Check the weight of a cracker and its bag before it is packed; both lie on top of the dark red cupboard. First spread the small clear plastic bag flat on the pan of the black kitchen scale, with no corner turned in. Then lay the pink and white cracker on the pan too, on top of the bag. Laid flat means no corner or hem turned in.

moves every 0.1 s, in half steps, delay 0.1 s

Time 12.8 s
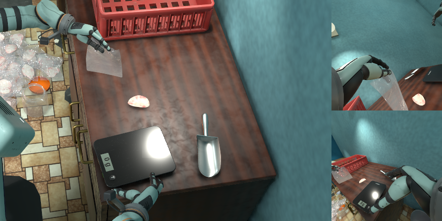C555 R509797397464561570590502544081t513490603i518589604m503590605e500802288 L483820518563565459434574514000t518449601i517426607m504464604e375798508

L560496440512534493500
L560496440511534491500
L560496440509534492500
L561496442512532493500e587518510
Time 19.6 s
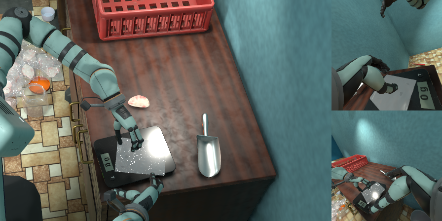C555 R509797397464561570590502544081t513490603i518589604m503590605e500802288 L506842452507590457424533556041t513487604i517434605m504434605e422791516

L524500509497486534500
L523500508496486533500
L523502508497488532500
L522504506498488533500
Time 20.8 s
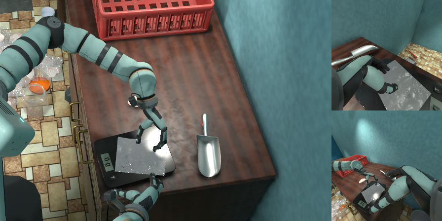C555 R509797397464561570590502544081t513490603i518589604m503590605e500802288 L521850457468577445406478525041t513487604i517434605m504434605e445791509

hold
L499498498
L499496498502500499500
hold
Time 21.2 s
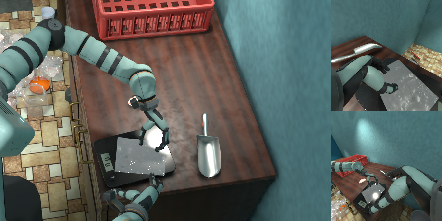C555 R509797397464561570590501544081t513490603i518589604m503590605e500802288 L523851458470577443405479522041t513487604i517434605m504434605e446793508

hold
L497498499
L497502499
L499504498
L499506498
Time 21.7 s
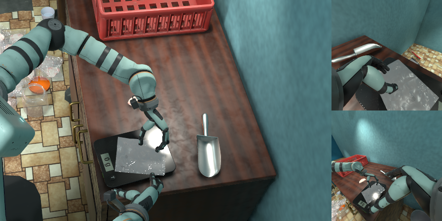C555 R509797397464561570590502544081t513490603i518589604m503590605e500802288 L522852458470577444405479522041t513487604i517434605m504434605e446793508

L497508499
L497508499
L499506498
L499506498
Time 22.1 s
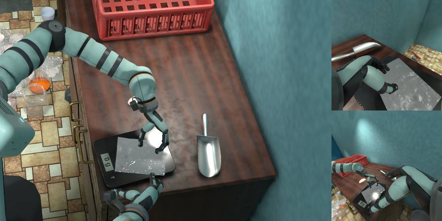C555 R509797397464561570590502544081t513490603i518589604m503590605e500802288 L523854458470577444405479522041t513487604i517434605m504434605e446794508

L496508498m500500501
L499496498
Lm499498502
Lm499498501
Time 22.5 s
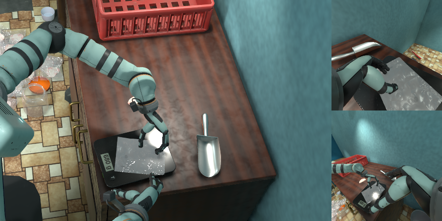C555 R509797397464561570590501544081t513490603i518589604m503590605e500802288 L523854458471577444405479522040t513487604i517434605m504435605e446794508

L497498499m499498501
hold
hold
L494498501500490500500m499498500e508458502
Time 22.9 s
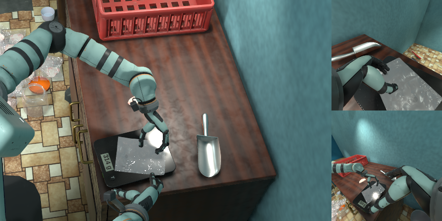C555 R509797397464561570590502544081t513490603i518589604m503590605e500802288 L523854458470577444405479522040t513487604i517434605m504435605e446794508

L490498506500478500500m499497500e515410503
L485498513500470500500e513398499
L483498519500468500500e509416495
L485500518501470502500m499499501e509444492
